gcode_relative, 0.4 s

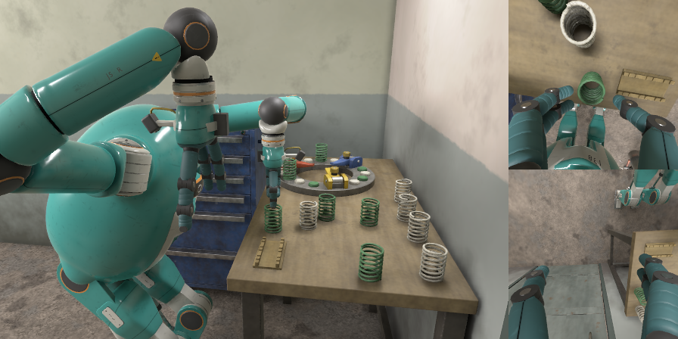R 328 -418 1069, 0 0 -100, 0 100 0, 126, tips 0 -75 146, 12 74 147, -12 74 147. L 384 3 902, 0 0 -100, 13 -99 0, 57, tips 0 38 145, 12 -36 146, -12 -36 146. Base. Camera 503 -920 1287, -17 93 -31, 98 17 -2

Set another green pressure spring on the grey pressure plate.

T2 G91 G1 X-1.0 Y1.5 Z-13.0 A0.0 B0.0 C0.4 S50.2
T2 M100 (thumb) 0.0 -7.3 -1.0
T2 M100 (index) 0.0 5.5 -1.0
T2 M100 (middle) 0.0 5.8 -1.0
